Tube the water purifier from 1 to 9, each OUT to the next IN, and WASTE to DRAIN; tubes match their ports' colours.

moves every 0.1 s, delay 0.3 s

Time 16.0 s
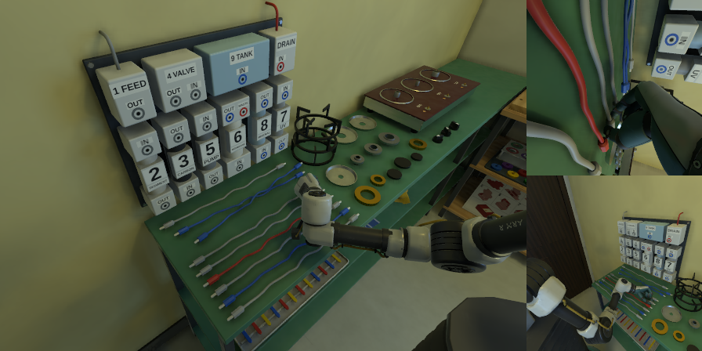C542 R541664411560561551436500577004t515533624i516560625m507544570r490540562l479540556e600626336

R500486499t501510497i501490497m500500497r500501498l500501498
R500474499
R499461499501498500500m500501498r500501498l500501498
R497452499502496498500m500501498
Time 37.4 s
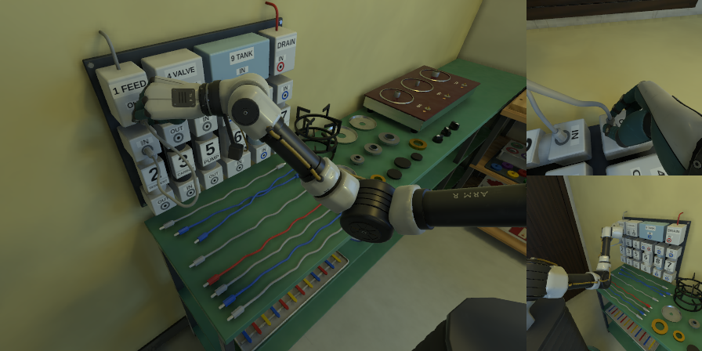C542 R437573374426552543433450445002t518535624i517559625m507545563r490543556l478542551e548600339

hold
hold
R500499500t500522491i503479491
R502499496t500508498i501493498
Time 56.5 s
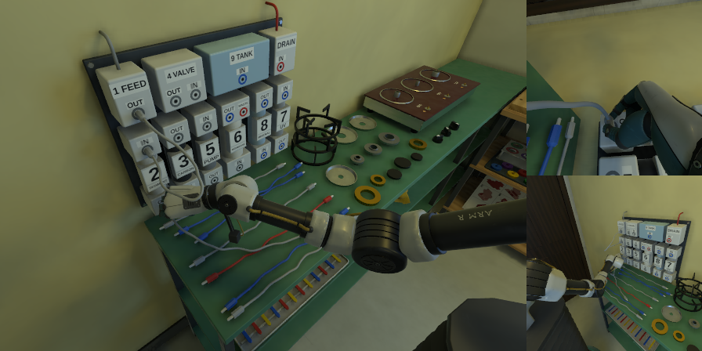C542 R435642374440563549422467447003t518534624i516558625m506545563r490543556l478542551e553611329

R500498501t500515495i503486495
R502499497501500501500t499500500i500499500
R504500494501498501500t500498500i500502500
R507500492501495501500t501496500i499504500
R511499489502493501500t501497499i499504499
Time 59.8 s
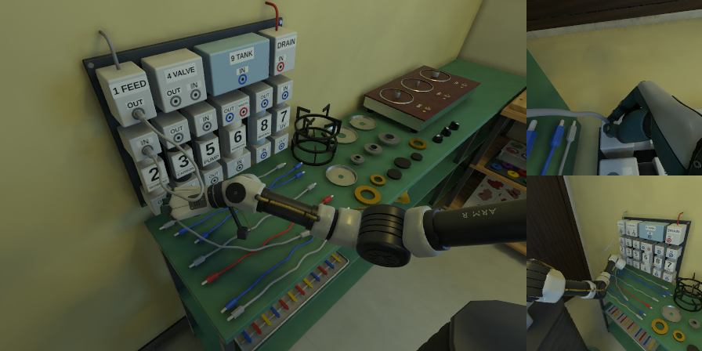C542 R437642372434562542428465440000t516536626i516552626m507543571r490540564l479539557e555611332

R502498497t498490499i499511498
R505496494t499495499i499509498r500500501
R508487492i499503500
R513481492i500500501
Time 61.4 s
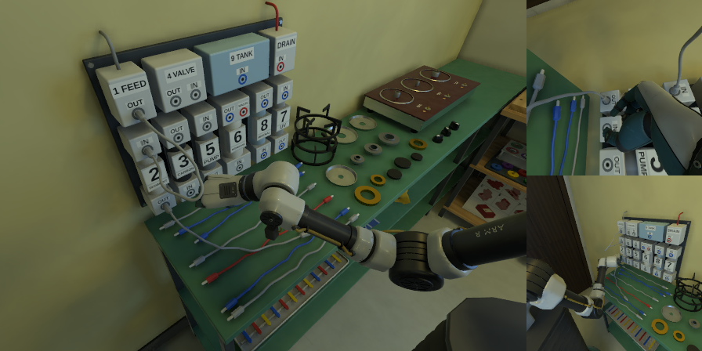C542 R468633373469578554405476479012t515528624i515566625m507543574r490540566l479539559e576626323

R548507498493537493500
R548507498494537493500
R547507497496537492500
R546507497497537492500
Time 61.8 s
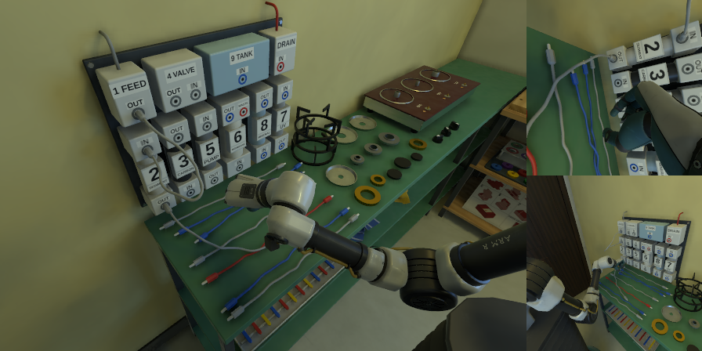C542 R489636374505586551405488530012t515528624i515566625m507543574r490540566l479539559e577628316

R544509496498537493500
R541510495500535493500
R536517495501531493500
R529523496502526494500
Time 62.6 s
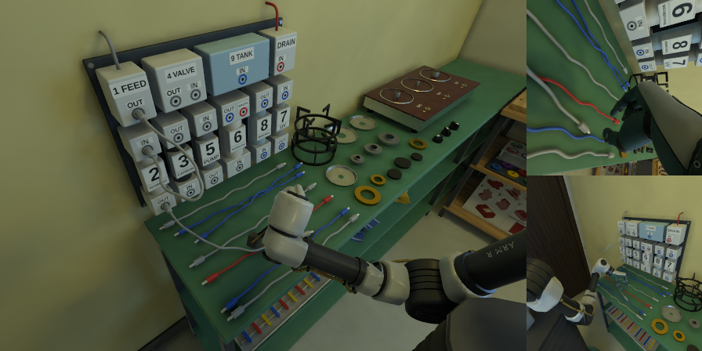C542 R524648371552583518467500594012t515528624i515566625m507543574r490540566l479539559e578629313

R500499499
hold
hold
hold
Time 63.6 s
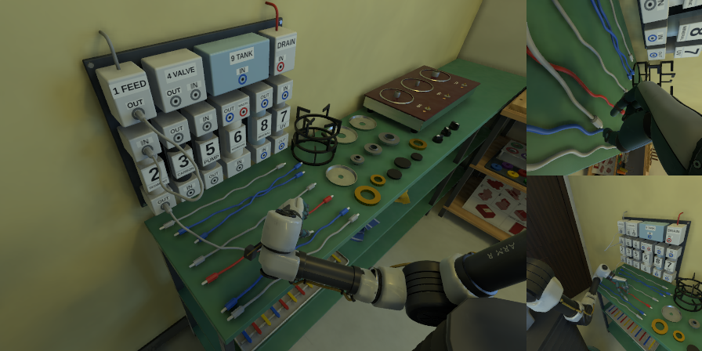C542 R525656371564574520470500595012t515528624i515566625m507543574r490540566l479539559e576628311

R502514499502501494500
R502511499501500498500
R502506500
hold
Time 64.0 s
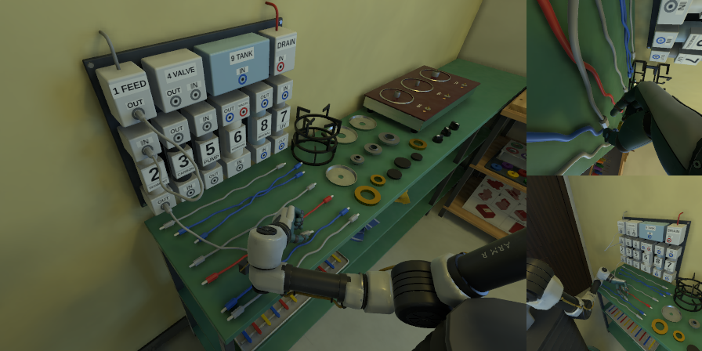C542 R525662371575562522471500596012t515528624i515566625m507543574r490540566l479539559e570626310

R501499499500500500500t502500501
R501499499
hold
hold
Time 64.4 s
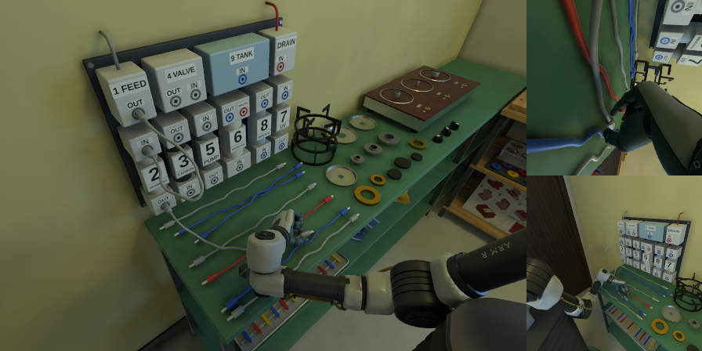C542 R525663371575562523471500596012t513528624i515566625m507543574r490540566l479539559e570626310

Rt502506500i500495500
R501500499
Rt501506500i500495500
Rt500505500i501495500
Rt500502499i500497499
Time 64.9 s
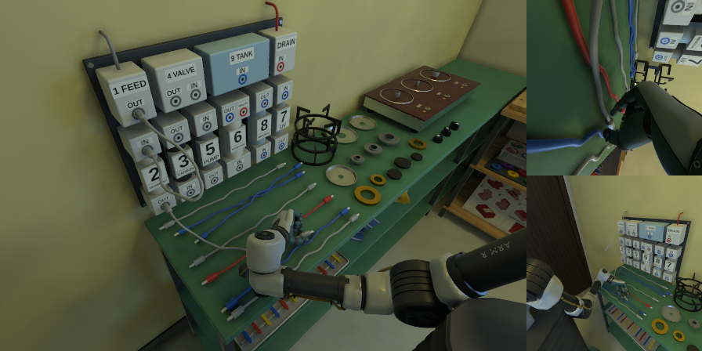C542 R525663371575562522471500596008t514530625i515564626m507543574r490540566l479539559e570626310

R501499499t501507497i501492497m500500498r500500498l500500499
Rt502513495i502488495m500500497r500500497l500500497
Rt501515495i502487495m500500497
Rt501513496m500500497r500500497l501500497
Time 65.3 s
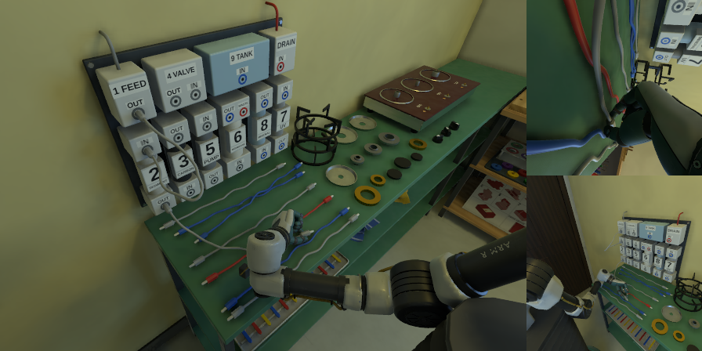C542 R525664371575562523471500596004t515533625i515561626m507543574r490540566l479539559e570626310

Rm500500497r500500497
Rm500500497l501501498
Ri502487496m500500497r500500497l500500498
hold
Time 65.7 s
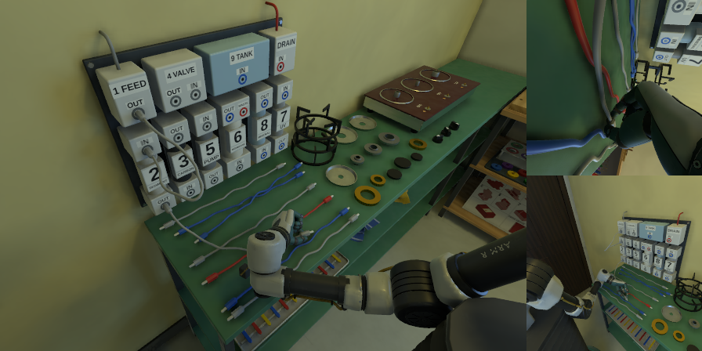C542 R525664371575562523471500596003t515534624i516560625m507544571r490540563l479539556e570626310

Rm500500497r500500497l500500498
hold
Rm500500497r499501498l500501498
R501499499
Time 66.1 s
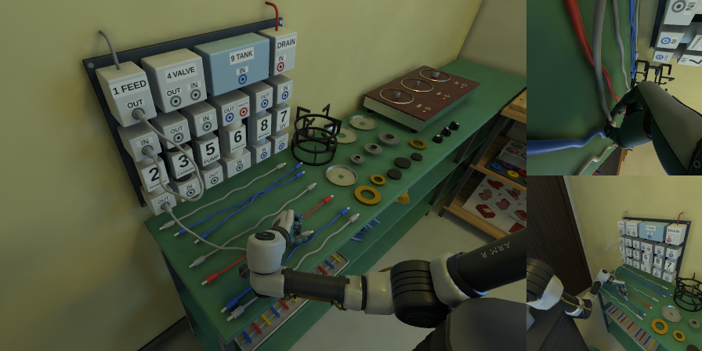C542 R525664371575562523471500596003t515534624i516560625m507544567r491540559l479540554e570626310

hold
Rm500501498r500501499l500501499
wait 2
R501487499r500502499
R500475499500499500500
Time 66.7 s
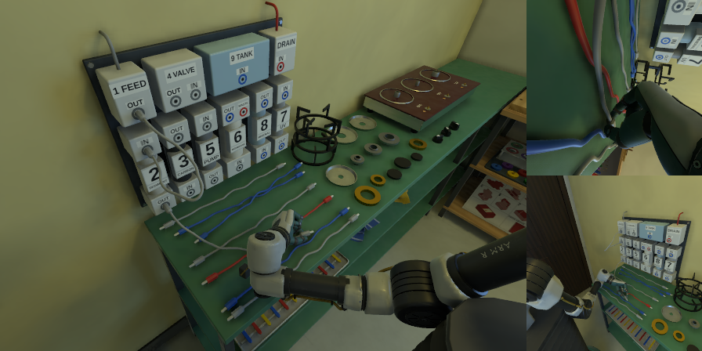C542 R525664371575562523471500596003t515534624i516560625m507545563r490542556l478541551e570626310

R494464501498495501500
R488464502496489501500
R478471504493480501500
R470483505491472501500
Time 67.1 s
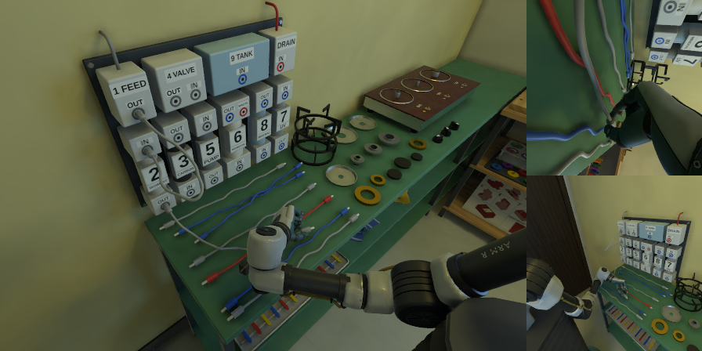C542 R524656372574562524468501595003t515534624i516560625m507545562r490543556l478542551e571626310

R463490506490467502500
R461493505491465502500
R460493505494464503500
R460494504495463503500
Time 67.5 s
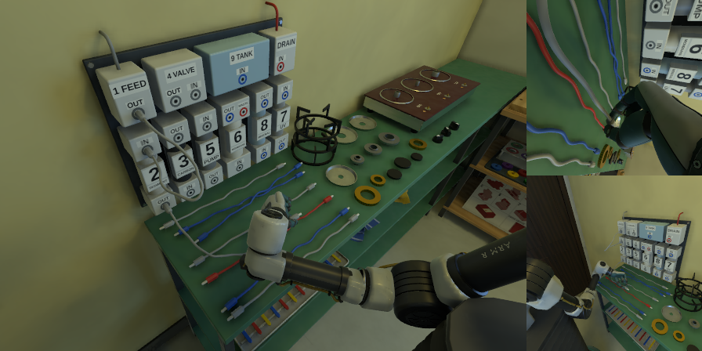C542 R512648374562567541437511577003t515534624i516560625m507545562r490543556l478542551e571626310

R460494503496463503500
R460493501498464504500
R460493500499464504500
R461494498500463504500
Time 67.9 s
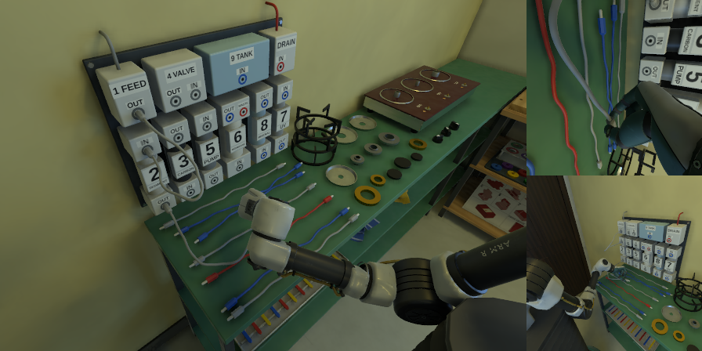C542 R495647377534573560408514536003t515534624i516560625m507545562r490543556l478542551e571626312

R463495496501463505500
R465495494502464506500
R465495495503465508500
R465495498503468508500
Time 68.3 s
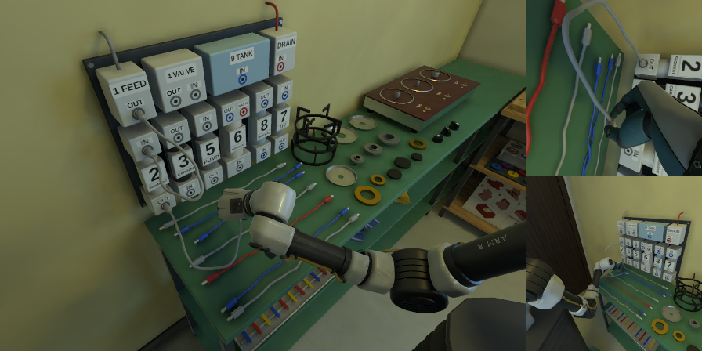C542 R479645377502573568401510493003t515534624i516560625m507545562r490543556l478542551e571626316

R468495507503477507500
R471495516502485506500
R478497519
R485498516500497501500
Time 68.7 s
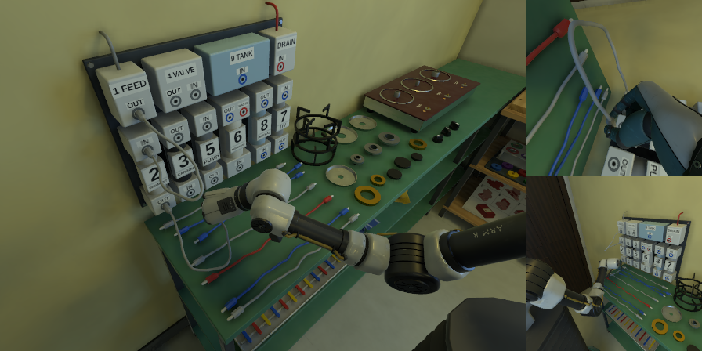C542 R463643375465569564414503450003t515534624i516560625m507545562r490543556l478542551e571623324

R492498509
hold
hold
hold
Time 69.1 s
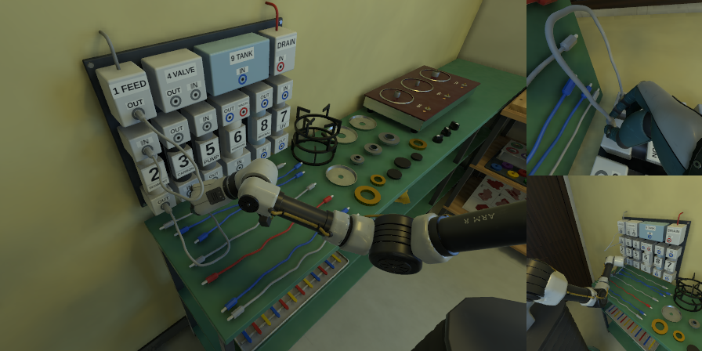C542 R454643382457567561419500442003t515534624i516560625m507545562r490543556l478542551e563617332

hold
R498498502499501500500
R494498506
R493498507
R495498506500501500500
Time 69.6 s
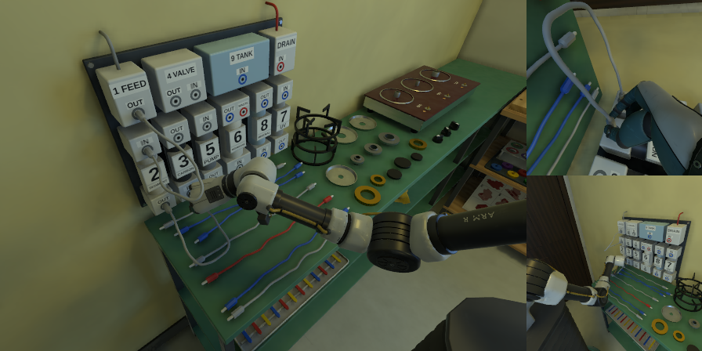C542 R454643382457567561419500442003t515534624i516560625m507545562r490543556l478542551e563616332

hold
hold
hold
hold
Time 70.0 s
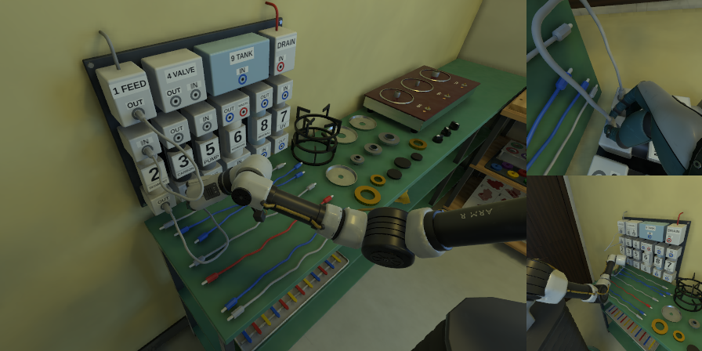C542 R451643385458567560418500443003t515534624i516560625m507545562r490543556l478542551e560614333

hold
hold
R498497502t502516494i503484494m500500501
R497496504t503525490i505476489r500500501l500500501
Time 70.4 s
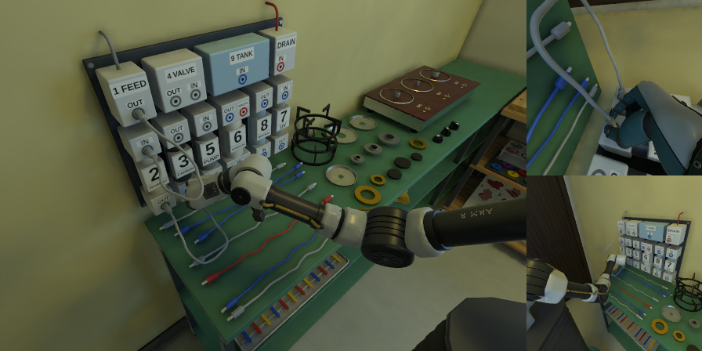C542 R451643385458567560418500443003t515534624i516560625m507545562r490543556l478542551e560614333

R496496506t503527488i505474487
R496496507
Rt501527488i505474488r500500499
R498497504l500500499
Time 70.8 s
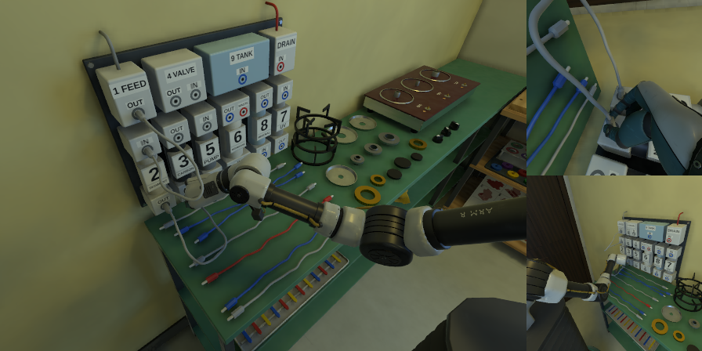C542 R451642386458568560418500443002t517535624i516559625m507545563r490543556l478542551e558613333

R498497504501500500500
hold
hold
R500498501t499514495i502486495
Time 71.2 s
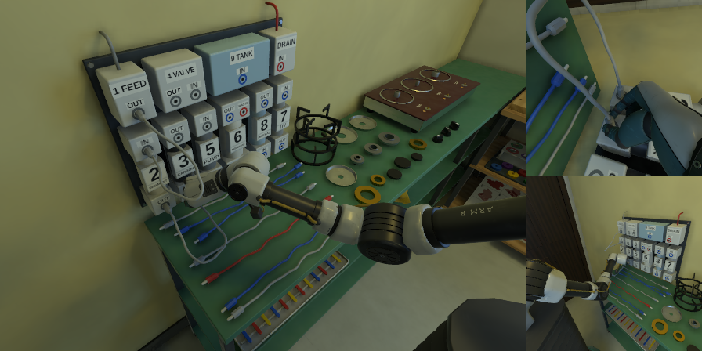C542 R450642387458568560418500443002t518535624i516559625m507545563r490543556l478542551e558612334

R502499498t499500500i500499500
R504500495501498500500t500498500i500502500
R507500493500495500500t501497500i500504500
R510499489500494500500
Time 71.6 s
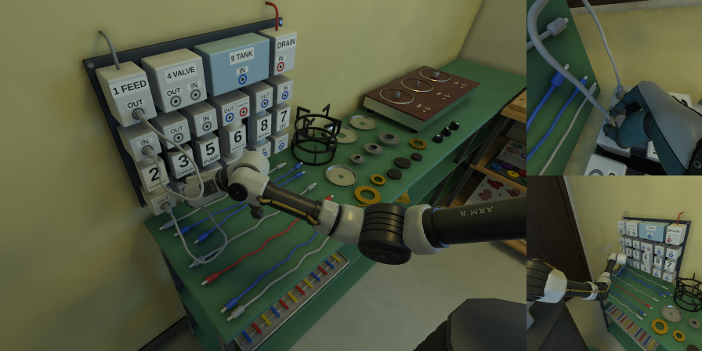C542 R450642386458568560418500443004t517533624i516559625m507545563r490543556l478542551e558612334

R511498487500494500500
R507498490t499498500m500499503r500498502l501499502
R503498496t498498500i499501500m500499507r500499503l501498505
Ri499502500m499498507r500498507l500499504
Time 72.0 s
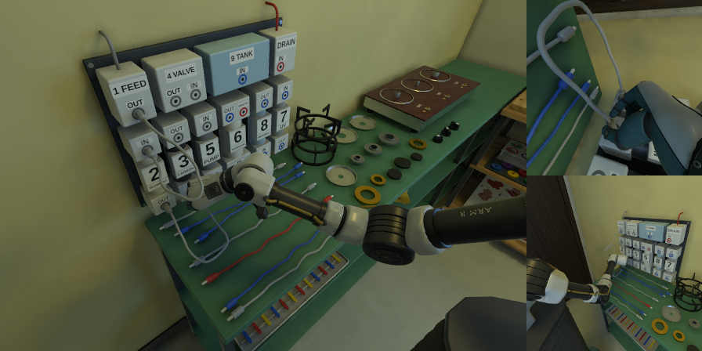C542 R453643384454567558422500438008t518531624i516563625m507545563r490543556l478542551e561614334

Rt498499500m499500505l500499502
Rm499500504r500499503l501499504
R501498500t499504500i500497500m500501504r500500504l501499505
R502498501501499501500
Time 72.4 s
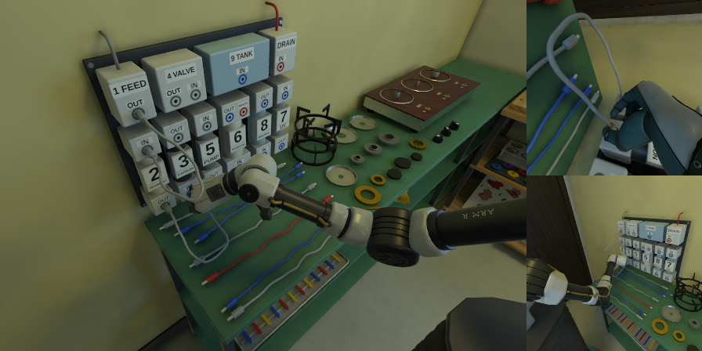C542 R454643382453568557423500436010t516529624i515565625m506543570r490541561l478540555e563616334

hold
R502499500t500503500i500496500
R501498500t500503500
Ri500496500
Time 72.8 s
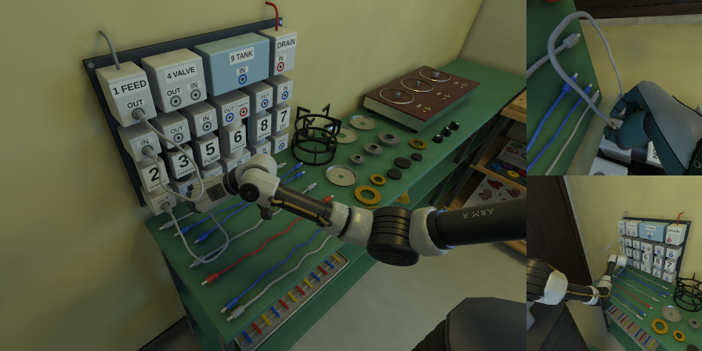C542 R454643383452567557424500435006t515532624i515563625m506544574r490540565l479539560e564615335

R499497501t500503500i501496500
R497497502t500503500i501496500
R496496504i500496500
R495495505t499503500i500496500
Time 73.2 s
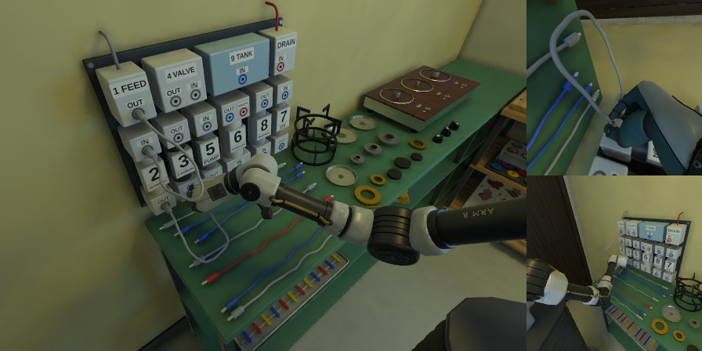C542 R454643383452567557424500435001t515535624i516559625m506544574r490541566l479539560e564616335

R494494507t500507498i501493498m500500499r500500499l500500499
R493493510t499508498m500500498l500500498
R492494512i501493498r500500498
R492494514501501501500m500500498
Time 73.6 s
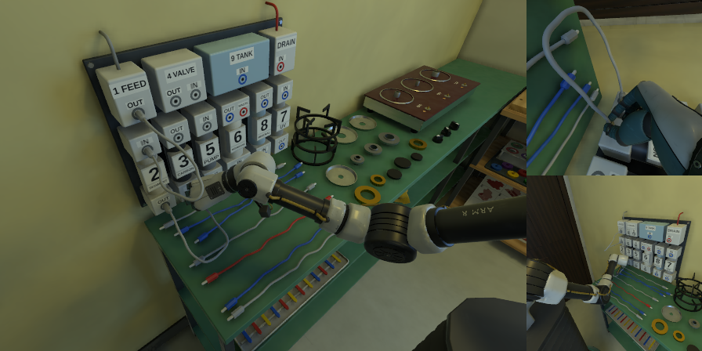C542 R453642384452567556424500435000t517536625i516555626m506544574r490541566l479539560e561613336

R492495513l500501499
hold
hold
hold
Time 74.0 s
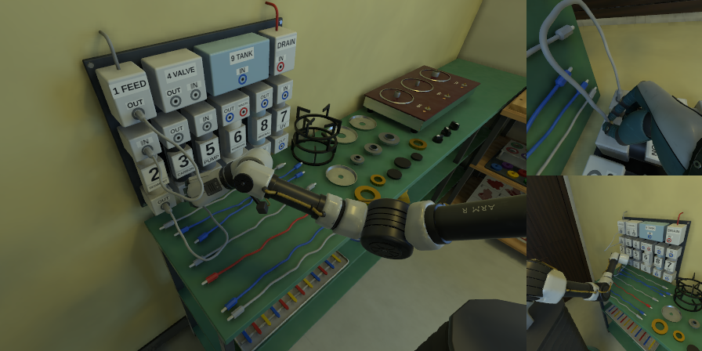C542 R451641386452568555424499435000t519536625i517555626m506544572r490541564l479539558e559612337

R497497507t496507498i500495498
R499498503t496500499i499501499m500500501r500500501l501500501
R501500499t496493500i498508500m500500502r500500502l500500502
R503500495t496491500i498509500m500500503
R504499494t497491500i499509500m500500502
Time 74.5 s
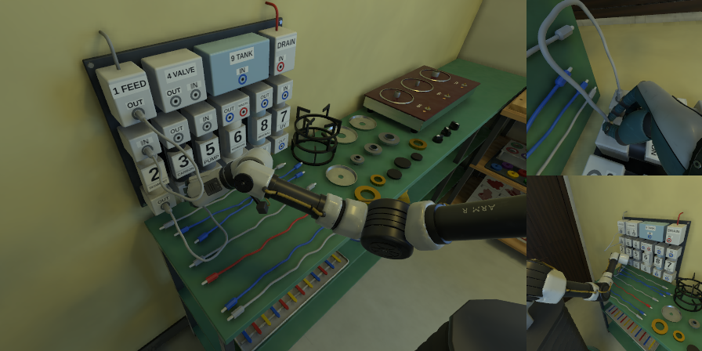C542 R452641386452568556424500435000t519537625i517556626m506544572r490541564l478540557e559612337

R504495492t499496500i499505500l501499501
R506488491t500499500i500502500
R507481490
R508478491i500499500
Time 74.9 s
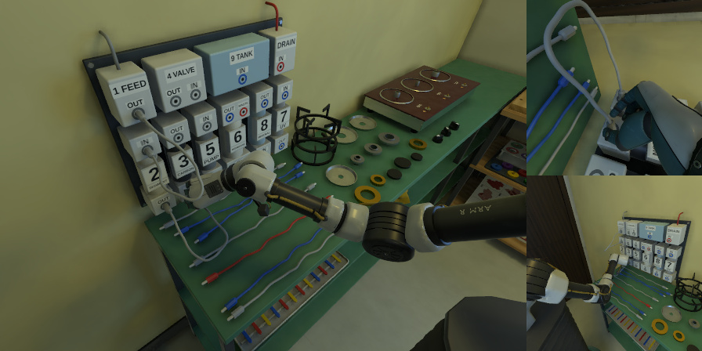C542 R452642385452567557423500436012t515528624i515565625m506544574r490541566l478540559e562614336

R509478491
R514479493499503499500
R520479497498507499500
R530487507495514498500
